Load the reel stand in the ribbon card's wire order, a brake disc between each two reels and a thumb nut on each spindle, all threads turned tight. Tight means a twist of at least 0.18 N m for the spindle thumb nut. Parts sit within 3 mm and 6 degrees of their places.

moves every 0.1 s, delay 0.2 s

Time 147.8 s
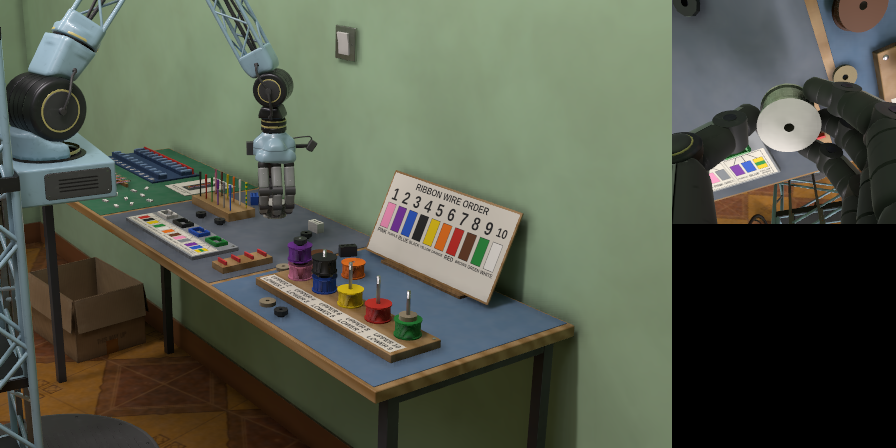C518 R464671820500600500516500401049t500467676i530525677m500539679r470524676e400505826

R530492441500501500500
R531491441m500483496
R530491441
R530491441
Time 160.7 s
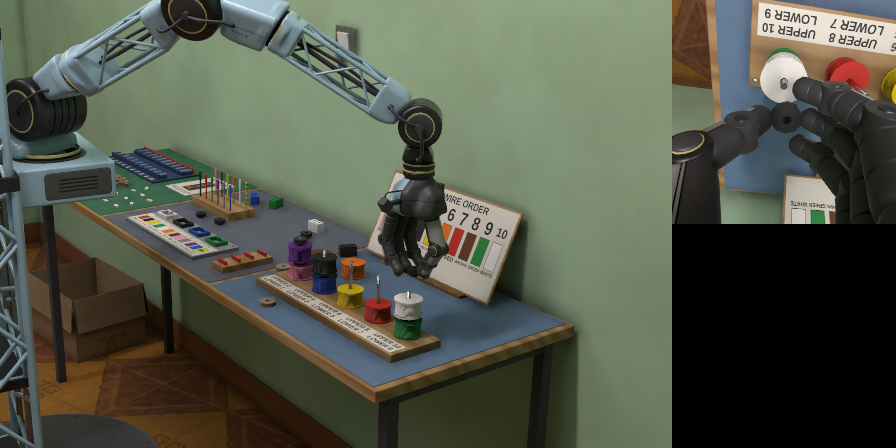C518 R537666704500600500436500577024t500478675i530516676m500525678r470517677e435544720

R491512489502500501500
R491515489
R496513495
R499510501
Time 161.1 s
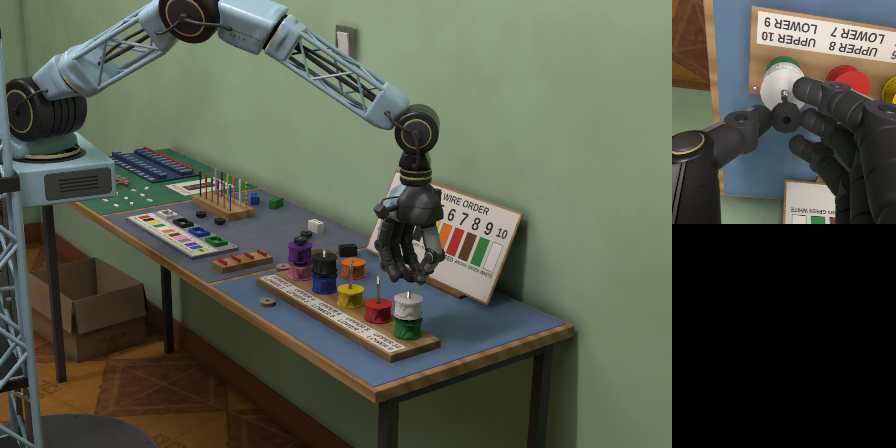C518 R535670700499600501436498577024t500478675i530516676m500525678r470517677e434545718

R500508500
R500505500
hold
Rm500489497
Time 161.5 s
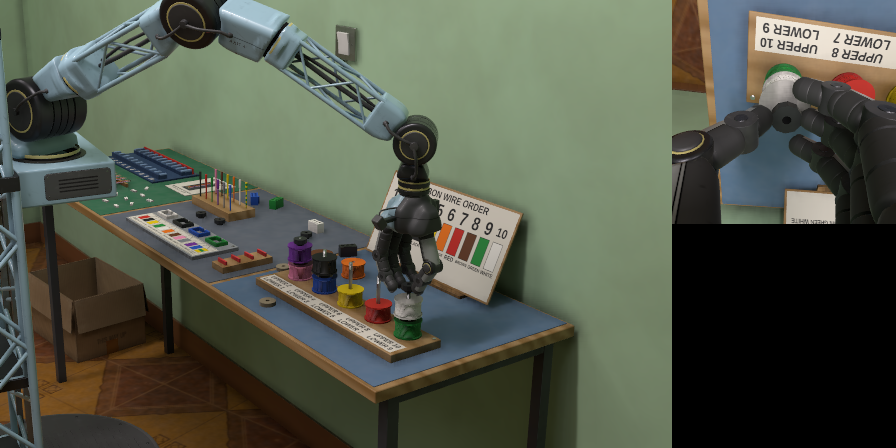C518 R534674700499600502436498577024t500478675i530516676m500525678r470517677e435547716

hold
R500500500500500501500t500506498i500499500r500499500
R500501500499500500500t500512496i500496499m500485496r500496499
R500504500499500499500t500516494i500495498m500484495r500495498
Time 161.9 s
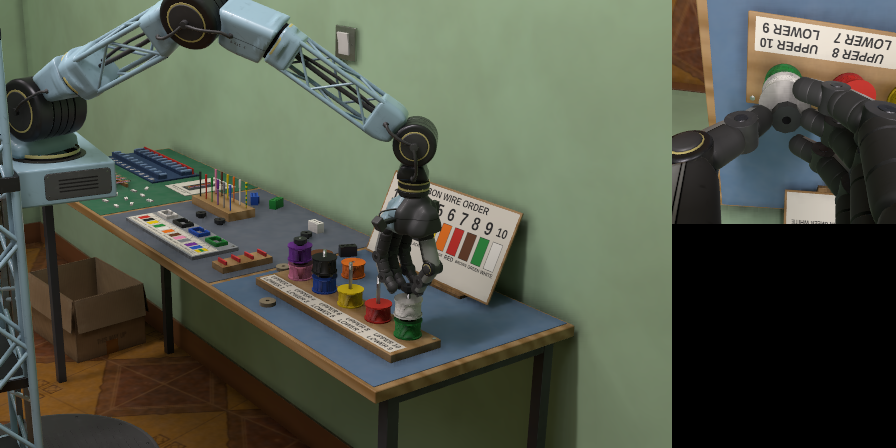C518 R534674700499600502436498577024t500478675i530516676m500525678r470517677e435547716

R500505500499500499500
R500505500t500513495i500497499m500482494
R500504501500514500500t500510497i500499501m500483495
R499501501500533499500t500509497i500501501r500500501
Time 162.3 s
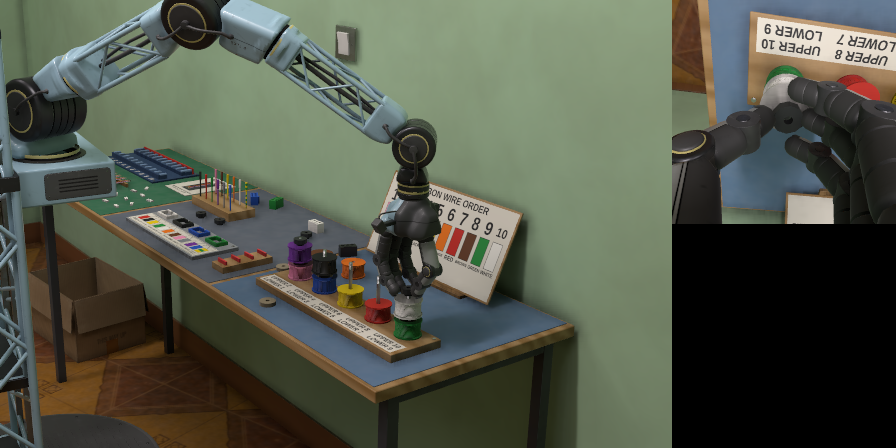C518 R534676700500600500436500577022t500480674i530511675m500526679r470512675e435547717

R499501501500545500500t500508498m500485496r500501501
R499500501500548500500t500509497m500487496r500502501
R499500501500548500500t500508498i500502501m500488497r500502501
R499500501500548500500t500506498i500503501m500489497r500503501
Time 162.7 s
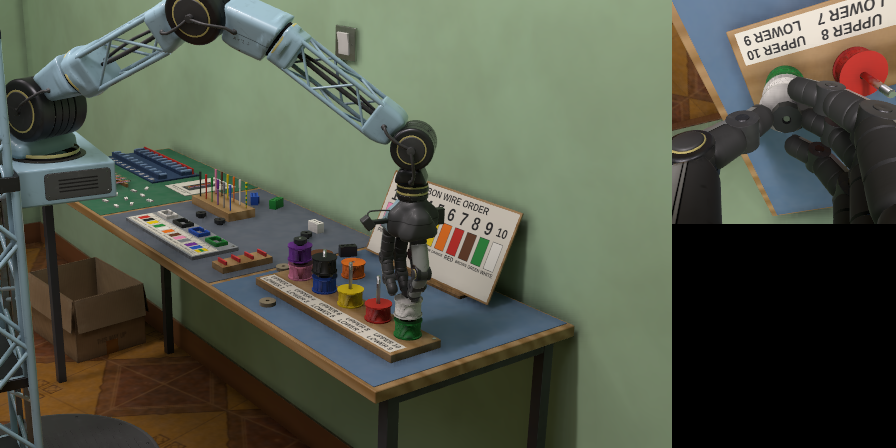C518 R534676700500600500478499598023t500478676i530512676m500524679r470512676e437546720

R500501501500548500500t500506498m500490497
R500501501500548500500t500505498
R499500501500549500500i500502500m500490497r500502500
R499501501500550500500t500507498i500501500m500490497r500501500
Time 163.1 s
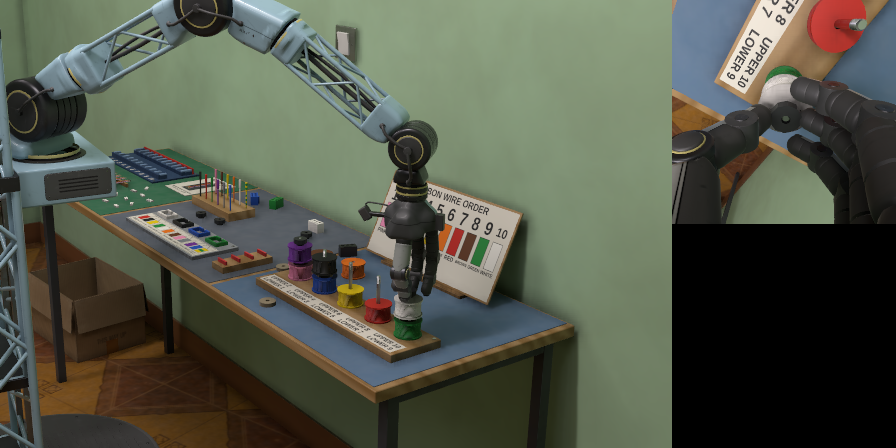C518 R534676700500600501547499589024t500477676i530514676m500524678r470515676e440544728

R499501501500550500500t500508497m500489497
R500500501500550500500t500510497i500498500m500488497r500498500
R500501501500550500500t500511496m500488496
R500501501500549500500m500487496
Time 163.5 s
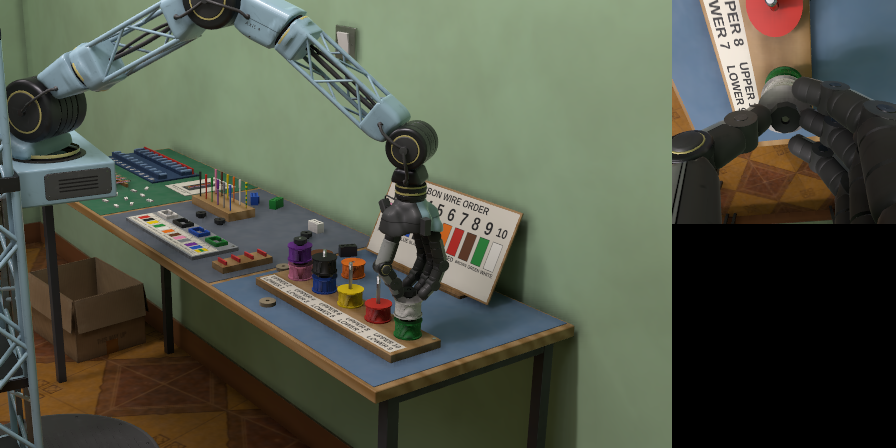C518 R533676700500600500594499535023t500477676i530515676m500524678r470516676e443543736

R500500501500548500500t500510497
R500501501500548501500t500509497m500489497
R500501502500548500500t500508498
R500500501500548500500t500507498i500501500r500501500
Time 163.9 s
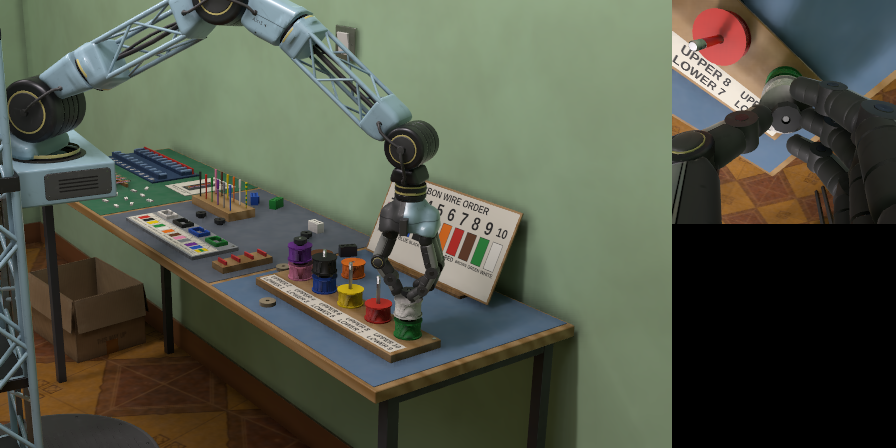C518 R533676700500600500596500473023t500477676i530513676m500524678r470514676e446543744

R500500501501548500500m500490497
R501501501501548500500t500506498
R501501501500548500500t500505498i500501500m500490497r500501500
R501501501500548501500
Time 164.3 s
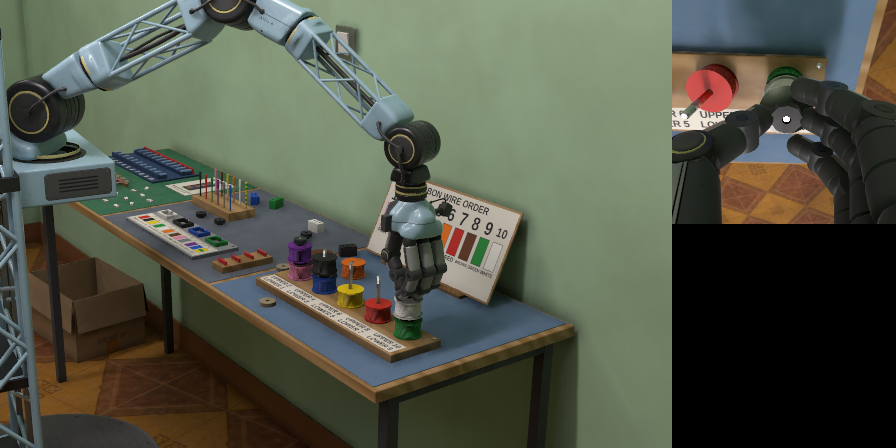C518 R534676701500600500556500417023t500478676i530514676m500525679r470515676e449545751

R501501501500547501500m500488497
R500501501500547500500t500506498
R500501501500548500500t500508497i500499500m500487496r500499500
R500501501500548500500
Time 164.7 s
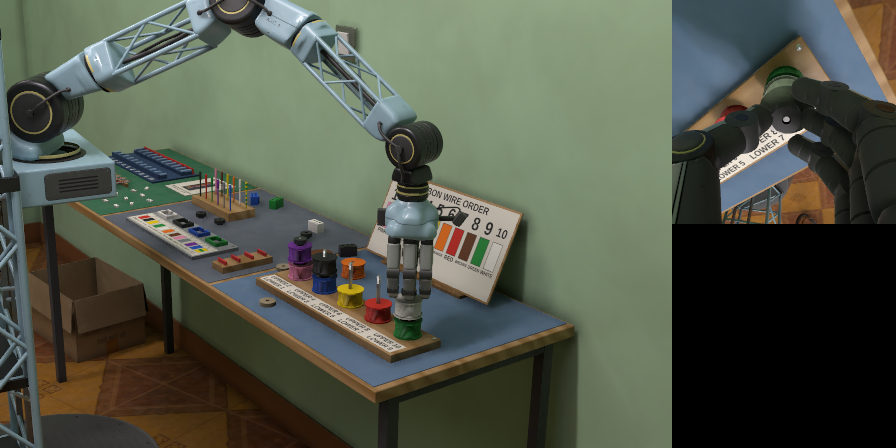C518 R534676701500600500481500402024t500477676i530515676m500525678r470516677e452548758

R500501500500547500500e507511517
R500501501501546500500
R500501501501546500500
R500501500500546500500t500507498m500489497
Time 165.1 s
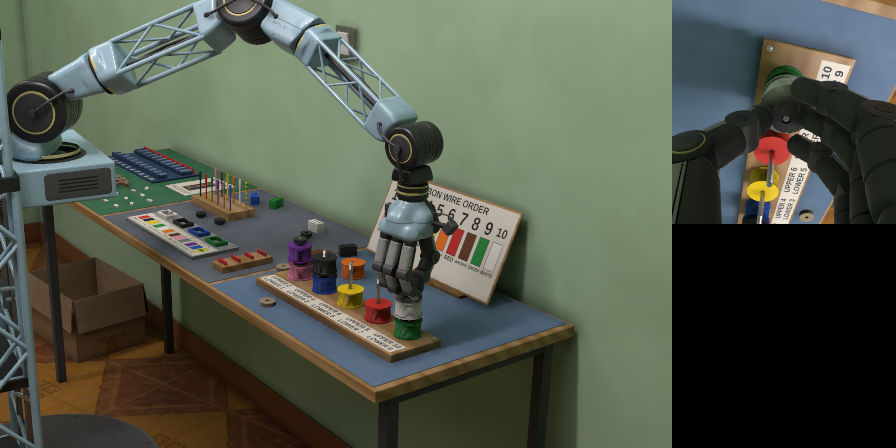C518 R534676701500600500423500436023t500478676i530514676m500524678r470515676e455552765

R500501500500546500500m500487497
R500501500500546500500
R500501500500542500500
R500501501500526500500
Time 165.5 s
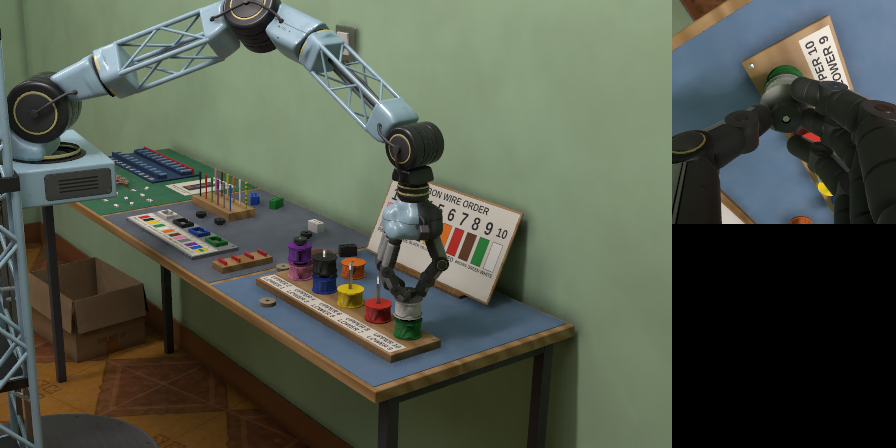C518 R534676700500600500400500498023t500478676i530514676m500524678r470515676e457556771

Rt500507498i500501500m500490497r500501500
hold
Rt500506498
Rt500504499m500493498
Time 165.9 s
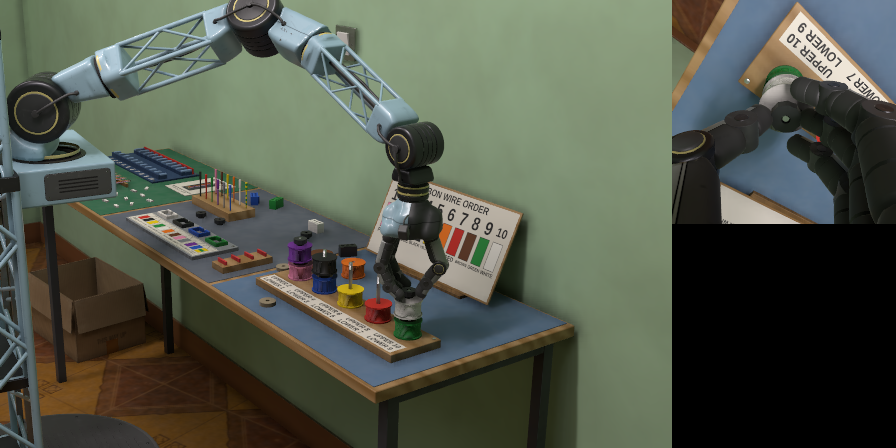C518 R534676700500600500405500530023t500477676i530514676m500524679r470515676e459559773

Rt500501500m500498500
R500501501500500500500t500499500m500501500
hold
Rt500499500i500501500m500501500r500501500
Rt500499500i500502500r500502500
R500500500500496500500t500496500i500504500m500503500r500504500
R500500500500480500500t500492500i500511501m500507500r500510501
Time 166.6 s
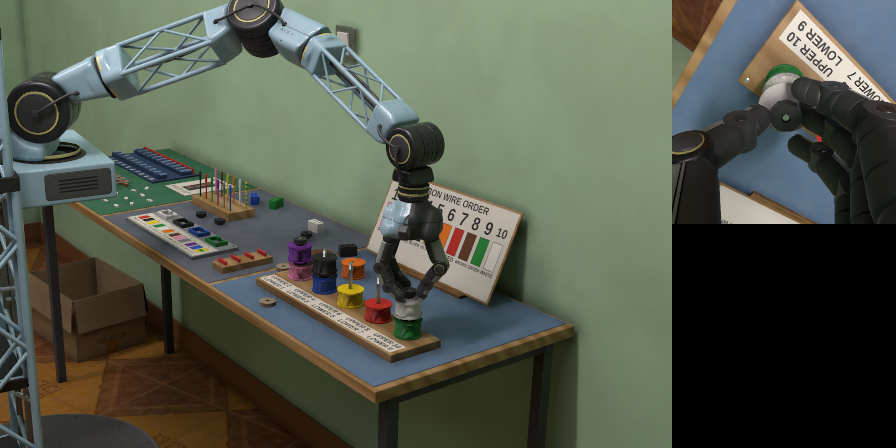C518 R534676701500600500405500530027t500476676i530515676m500526679r470516677e459559774

R500499500500464500500i500512501m500508499r500511501e497492492
R499499500500456500500t500496499i500510501r500509501
R499500501500455500500m500501500r500505501
R499500501500454500500m500497500
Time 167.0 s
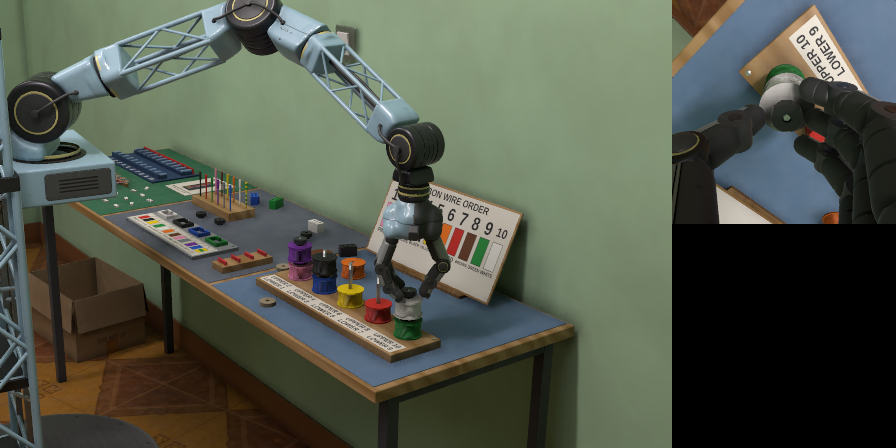C518 R534676700500600500400500503038t500470676i530524677m500531679r470524677e458557772

R499498500500454500500m500496500r500502500
R499499501500454500500r500501500
R500499500500455499500
R500499500500454500500
